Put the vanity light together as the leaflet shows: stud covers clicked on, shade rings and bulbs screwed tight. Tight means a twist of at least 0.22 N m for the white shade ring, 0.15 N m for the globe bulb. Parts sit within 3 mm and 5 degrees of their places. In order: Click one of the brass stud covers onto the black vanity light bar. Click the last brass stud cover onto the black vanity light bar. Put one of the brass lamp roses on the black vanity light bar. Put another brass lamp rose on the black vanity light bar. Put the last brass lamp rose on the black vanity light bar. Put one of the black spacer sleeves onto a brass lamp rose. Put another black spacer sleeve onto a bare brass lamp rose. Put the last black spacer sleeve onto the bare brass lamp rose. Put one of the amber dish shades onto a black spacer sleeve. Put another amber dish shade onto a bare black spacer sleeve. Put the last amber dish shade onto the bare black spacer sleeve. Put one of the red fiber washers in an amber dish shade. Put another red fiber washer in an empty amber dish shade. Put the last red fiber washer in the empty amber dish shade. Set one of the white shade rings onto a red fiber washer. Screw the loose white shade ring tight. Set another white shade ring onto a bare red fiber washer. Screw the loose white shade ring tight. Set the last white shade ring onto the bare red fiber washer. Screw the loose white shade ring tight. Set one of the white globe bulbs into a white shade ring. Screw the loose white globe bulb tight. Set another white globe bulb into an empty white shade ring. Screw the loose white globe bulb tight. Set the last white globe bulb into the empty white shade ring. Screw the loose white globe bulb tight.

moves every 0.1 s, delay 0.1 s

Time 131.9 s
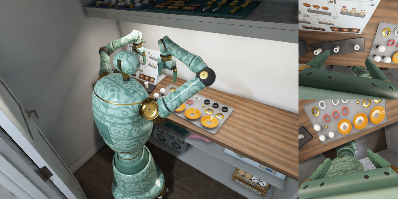C539 R511654486500600499567500426110e554622433 L463674591500600500567500425110e394644588

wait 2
R500501500e501499500 L500501500e500499500
Re502496500 Le499496499
Re502494499 Le499494498
Re502493499 Le499492497
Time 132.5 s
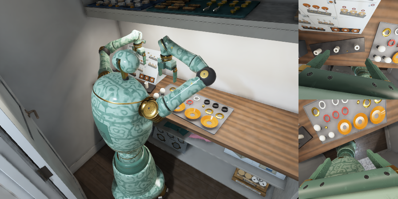C539 R511654486500600499567500426110e554621432 L463674591500600500567500425110e394643588

Re502492499 Le499492497
Re502491498 L500499500e499491497
Re502492498 Le499492497
R500499499e502493498 L500499499e499493497
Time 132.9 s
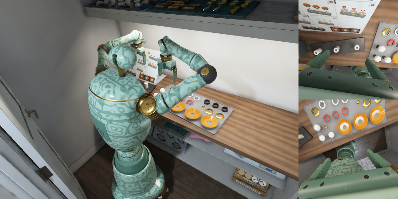C539 R511654486500600499567500426110e554618431 L463674591500600500567500425110e393639588

Re501494499 Le499494498
hold
R500499500
hold
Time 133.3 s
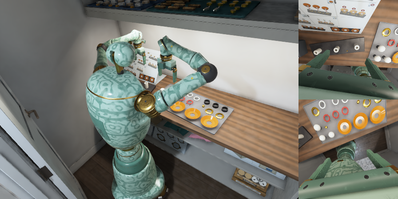C539 R511654486499600499567500426110e554615431 L463674591500600500567500425110e392637587

hold
hold
hold
B501495499
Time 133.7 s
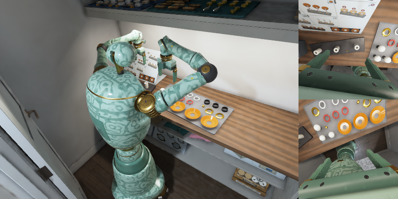C539 R511654486499600499567500426110e554615431 L463674591500600500567500425110e392637587

B503485497
B506473495
R505500499 B508462493
B509452491
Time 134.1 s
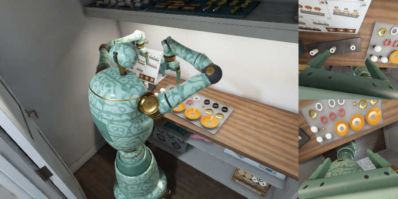C539 R517654481500600499566500425110e559615426 L471674586501600500566500425110e398637584

B511444489
B512439488
B513437488
B513436488
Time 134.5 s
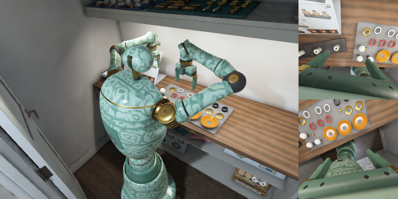C539 R538654462499600499564500423110e577615408 L495674569500600500563500422110e421637571

B512439488
B511445489
B509453491
B507463493
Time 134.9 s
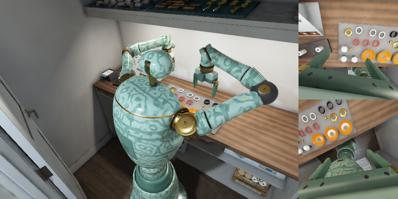C539 R559654443499600500561500421110e596615387 L519674551500600501561500420110e446637555

B505475495
B503487498
hold
hold
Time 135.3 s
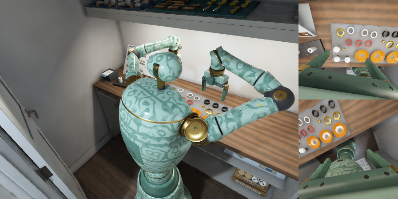C539 R567654436499600500560500420110e604615377 L528674545500600501560500420110e457637548

hold
hold
hold
hold
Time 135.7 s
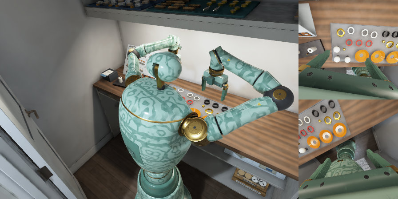C539 R566654436499600499560500420110e605615377 L528674545500600500560500420110e457637548

R507502502499503500500 L506503499501502498500
R516505506499506500500 L515506499503505495500
R527508509498510500500 L526509498505508491500
R535511510497512499500 L534511498506510489500
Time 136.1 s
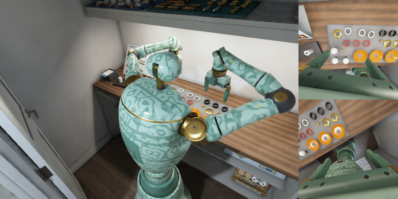C539 R571656435499600499556500417110e605616375 L531676542506600499556496417110e457639548

R542515509496514500500 L544512496506513487500
R548518507496515501500 L552512495505515486500
R551521503496515503500 L555511493501514488500
R550523499497513505500 L555511491497511492500
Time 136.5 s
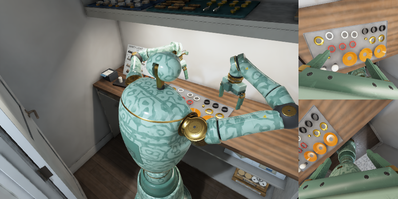C539 R587663426493600496537499407110e607623362 L544681528523597490536482409110e461645549

R548523495500508505500 L553513492493507498500
R547522491503504503500 L550515493490502504500
R544519487505502498500 L547517498491495512500
R539515486505501494500 L544519502495489517500
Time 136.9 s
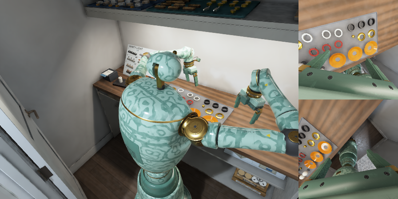C539 R601672411488599502526505404110e604633342 L559688512514597480532477408110e480647547

R530510488503501492500 L539519506501487517500
R520506491501502493500 L533517507505487514500
R509503495 L525513506506489508500
L518509504506493504500
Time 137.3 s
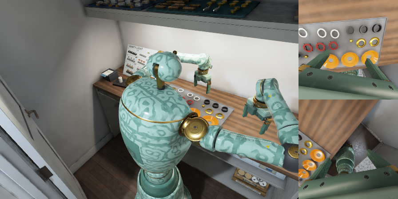C539 R607677400498600499525500403110e599638331 L573696503499600496550497413110e505642536

R500499499 L509504502
L502500500502499500500
hold
hold
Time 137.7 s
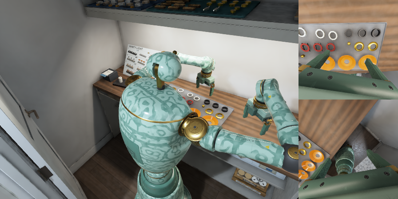C539 R607677400498600499525499403110e598638330 L576697501501600501554500416110e510642532

L500500500
hold
E509493
E532475
E560453
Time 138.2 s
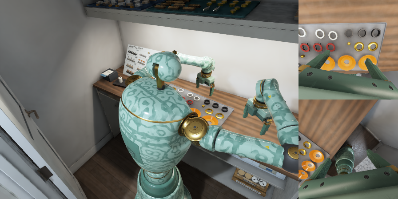C539 R607677400498600499525499403110e599638330 L576697501501600501554500416110e510642532

E578439
E574442
E549461
hold
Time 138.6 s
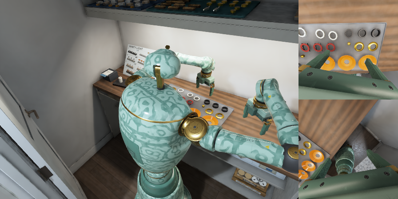C539 R607677400498600499525499403110e599638330 L576697501501600501554500416110e510642532

hold
hold
hold
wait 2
L502500502
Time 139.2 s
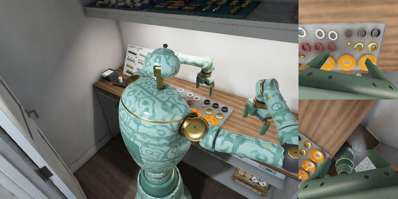C539 R607677400498600499525499403110e599638330 L576697501501600501554500416110e510642532

L504502503
L504512503499501500500
L503525502499502500500
L502537501500503500500
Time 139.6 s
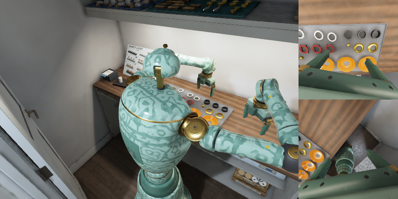C539 R607677399498600499525499403110e599638330 L578701502500600500553500415110e511643532

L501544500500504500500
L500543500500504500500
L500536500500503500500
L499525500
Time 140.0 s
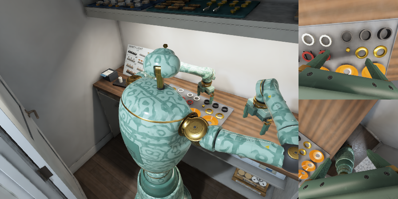C539 R607677400498600499525499403110e599638330 L578719502500600500548500412110e512655531

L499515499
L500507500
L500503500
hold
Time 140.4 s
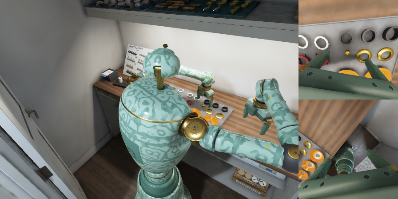C539 R607677400498600499525499403110e599638330 L578725502500600500548500412110e512660530

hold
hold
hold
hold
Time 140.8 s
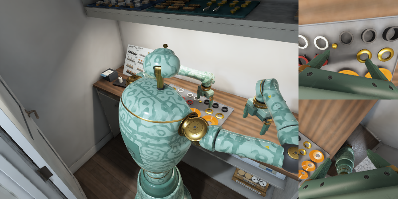C539 R607677400498600499525499403110e599638330 L578725502500600500548500412110e512660530

hold
L499497500500506500500
L499494501500513500500
L498493503500516500500
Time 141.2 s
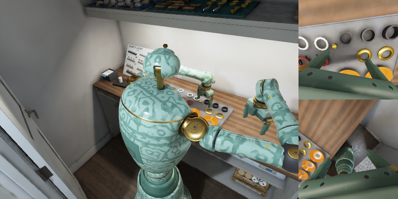C539 R607677400498600499525499403110e599638330 L578724502500600500542500409110e512660530

L497495504500517500500
L496496505500518500500
L496497505500518500500
L496498505500517500500
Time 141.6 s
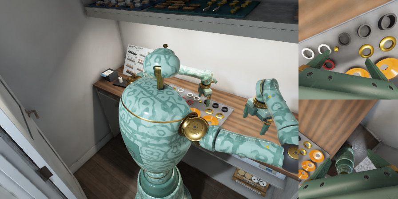C539 R607677400498600499525499403110e599638330 L578722504500600500518500402110e510660531

L496498506500517500500
L496498506500517500500
L496499505500518500500
L496500505500518500500
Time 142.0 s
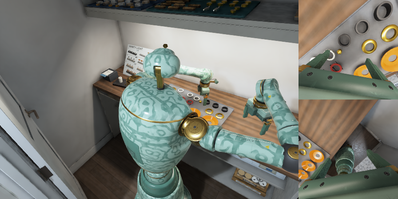C539 R607677400498600499525499403110e599638330 L577722507500600500495500400110e509661532

L496500505500517500500
L496500505500517500500
L497500506500517500500
L496500506500518500500
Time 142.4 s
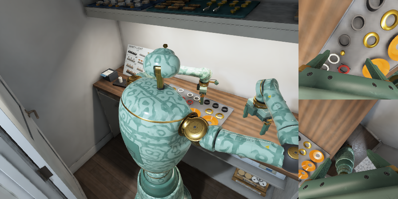C539 R607677400498600499525499403110e599638330 L576722510500600500466500406110e507663533

L496501505500518500500
L496501505500517500500
L496502506500517500500
L497505504500514500500
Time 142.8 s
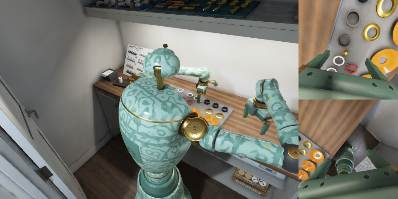C539 R607677400498600499525499403110e599638330 L576723513500600500442500418110e506665534

L498507502500511500500
L499505501500506500500
L500503500
hold
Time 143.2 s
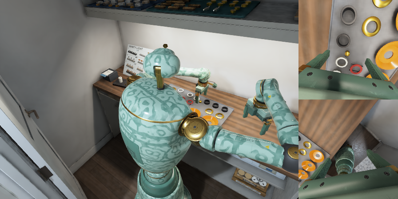C539 R607677400498600499525499403110e599638330 L575725514500600500432500427110e505667534

hold
hold
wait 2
L499504501500500500460e499506499
L498508502500500500460e499509498
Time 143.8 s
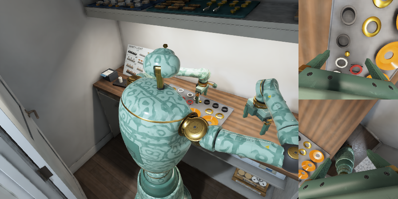C539 R607677400498600499525499403110e599638330 L575725514500600500432500427110e505667534

L498514502500500500460
L498518501500500500461
L499516500
L499510501
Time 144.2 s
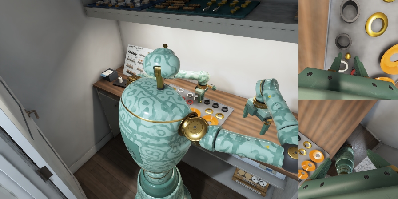C539 R607677400498600499525499403110e599638330 L575732515499600500432499427032e505672533

L500505500
hold
hold
L499500500500500500478
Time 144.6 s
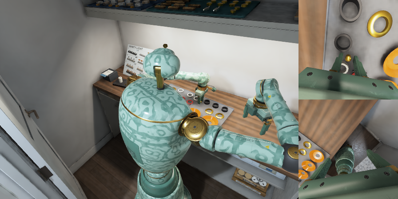C539 R607677400498600499525499403110e599638330 L575734515499600500432499427032e505673532

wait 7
L500499499
hold
hold
hold
L500493500
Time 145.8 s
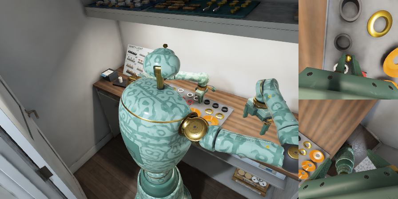C539 R607677400498600499525499403110e599638330 L575734515499600500432499427017e505673532

L499486500500499500500
L497479500500494500500
L495476500500488500500
L490477500500484500500
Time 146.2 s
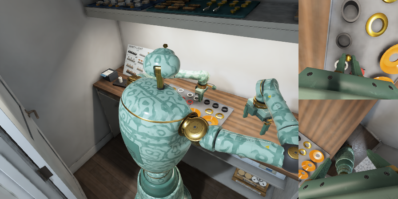C539 R607677400498600499525499403110e599638330 L575729515500600500435500424017e504670533

L485481501500482500500
L482485502500481500500
L481488502500481500500
L481490502499482501500
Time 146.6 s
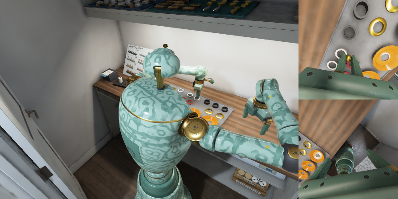C539 R607677400498600499525499403110e599638330 L570721518500600500456500410017e500664538

L481491502499482501500
L480493502500482500500
L480494502500482500500
L481495502500482500500
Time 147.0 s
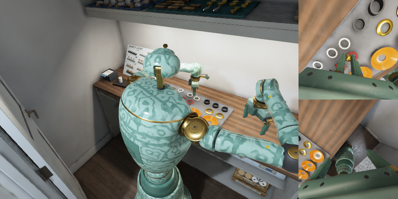C539 R607677400498600499525499403110e599638330 L562717521500600500482500402017e492660542

L481496502500482501500
L481496503500481501500
L481496502499481500500
L481497502499482500500
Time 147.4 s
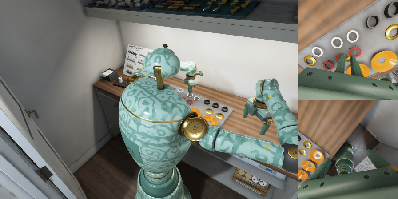C539 R607677400498600499525499403110e599638330 L555715525500600500510500400017e485657545

L480497502500482500500
L481497502500482500500
L481497502500482500500
L480498502500482501500
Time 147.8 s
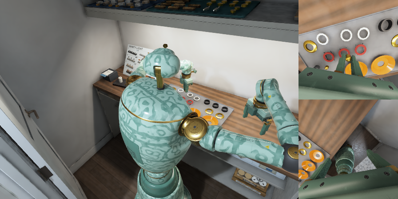C539 R607677400498600499525499403110e599638330 L548714529500600500536500407017e477655547

L480498502500482501500
L480498503500482500500
L480498502500482500500
L479498502500481500500
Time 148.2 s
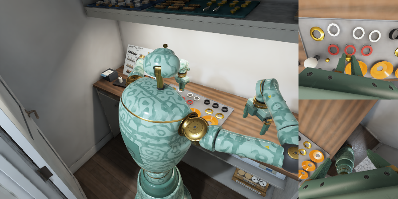C539 R607677400498600499525499403110e599638330 L540713533500600500560500420017e469653549

L478499502500482500500
L477499503500482500500
L477499503499482501500
L475499503499482501500
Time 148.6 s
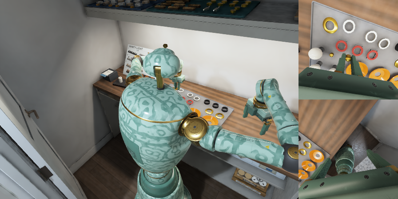C539 R607677400498600499525499403110e599638330 L532713538500600500580500439017e460652549

L473500503500484500500
L465500504500491500500
L457499505500497500500
L451499506
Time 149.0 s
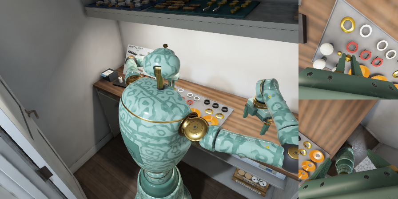C539 R607677400498600499525499403110e599638330 L521713543500600500591500458017e448651548

L447500507
L445500507
L445500507500500500500
L446500507
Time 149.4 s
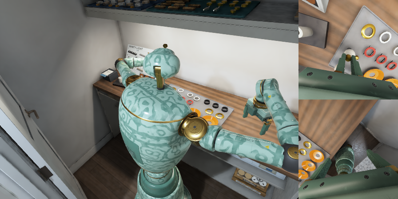C539 R607677400498600499525499403110e598638330 L501713554500600500591500458017e429651542

L445500507
L445500507
L445500507500500500500
L446500508
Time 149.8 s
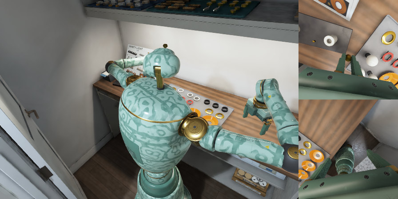C539 R607677400498600499525499403110e598638330 L479713565500600500591500458017e414650533

L446500508e489500480
L445500508e491503482
L445500508e492503483
L445500508
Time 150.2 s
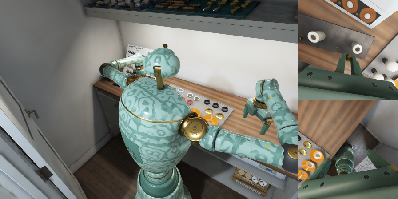C539 R607677400498600499525499403110e599638330 L458713576500600499591500458017e406650526

L446501508501500500500
L445503508
L446506508
L452511507
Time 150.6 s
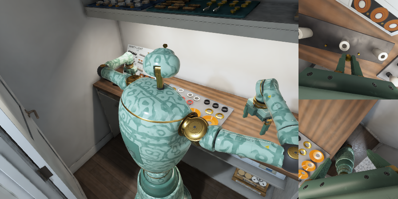C539 R607677400498600499525499403110e598638330 L437713587500600499591499458017e404651523

L461515506e503506509
L477516504
L491515503
L499510501
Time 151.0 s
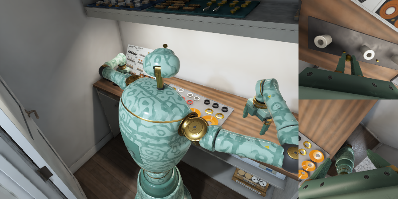C539 R607677400498600499525499403110e599638330 L422719595500600499591500458017e406652525

L500504500
L500501500
hold
hold
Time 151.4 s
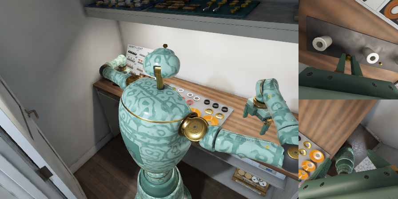C539 R607677400498600499525499403110e599638330 L421722595500600500591500458017e406652526

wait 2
L498499498
L495499497
L494500496
L495502497
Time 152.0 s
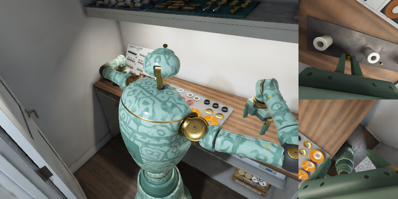C539 R607677400498600498525499403110e599638330 L420722595499600500591500458017e406652525

hold
L499501500
hold
L500500499
